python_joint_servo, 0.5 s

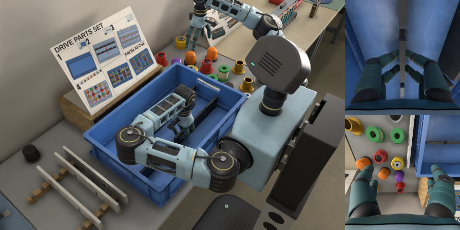R joints 109 48 -90 68 97 -108 -69, 546 -343 259, 0 0 -100, 0 100 0, 112, tips 19 -66 131, 19 66 131, -19 66 131, -19 -66 131. L joints 90 24 -96 115 -95 84 91, 365 18 61, 3 0 -100, 100 -1 3, 3, tips 19 9 130, 19 -11 131, -19 -10 131, -19 9 130. Torso joints 630. Base. Camera -100 665 1021, 43 -54 -73, -79 -62 0
right.servo_j([1.908, 0.834, -1.579, 1.185, 1.692, -1.878, -1.203])
right.gripper.move(0.112)
right.move_thumb(0.019, -0.066, 0.131)
right.move_index(0.019, 0.066, 0.131)
right.move_middle(-0.019, 0.066, 0.131)
right.move_ring(-0.019, -0.066, 0.131)
left.servo_j([1.566, 0.418, -1.682, 2.004, -1.659, 1.469, 1.582])
left.gripper.move(0.003)
left.move_thumb(0.019, 0.009, 0.130)
left.move_index(0.019, -0.011, 0.131)
left.move_middle(-0.019, -0.010, 0.131)
left.move_ring(-0.019, 0.009, 0.130)
torso.move(0.630)
base.move(0.000, 0.000, 0.000)

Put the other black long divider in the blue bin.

left.servo_j([1.569, 0.420, -1.680, 2.006, -1.655, 1.472, 1.581])
left.gripper.move(0.018)
left.move_thumb(0.018, 0.017, 0.131)
left.move_index(0.019, -0.018, 0.131)
left.move_middle(-0.019, -0.018, 0.131)
left.move_ring(-0.019, 0.017, 0.131)
